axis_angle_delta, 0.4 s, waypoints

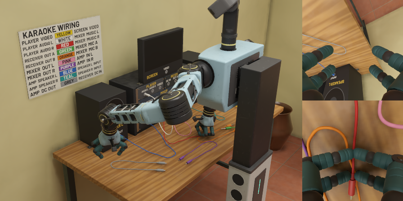R 258 -165 -7, 8 16 -98, 91 -42 1, 0, tips 19 -4 111, 19 7 112, -19 10 106, -19 -10 105. L 290 486 191, 27 -16 -95, 51 86 0, 57, tips 19 36 119, 19 -37 119, -19 -37 119, -19 36 119. Base. Camera -705 1323 1015, 61 -67 -41, -74 -67 -1

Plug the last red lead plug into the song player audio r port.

right position: 0.0 -0.1 2.3; rotation: -0.17 0.98 -0.09 0.6; thumb: 0.0 1.4 -1.3; index: 0.0 -2.0 -2.2; middle: 0.0 -1.6 -1.1; ring: 0.0 1.5 -1.1
left position: 0.1 0.0 0.0; rotation: -0.41 0.49 0.77 0.5; gripper: 5.7; thumb: 0.0 0.0 0.0; index: 0.0 0.0 0.0; middle: 0.0 -0.1 0.1; ring: 0.0 0.0 0.0
base: 0.0 0.0 0.0
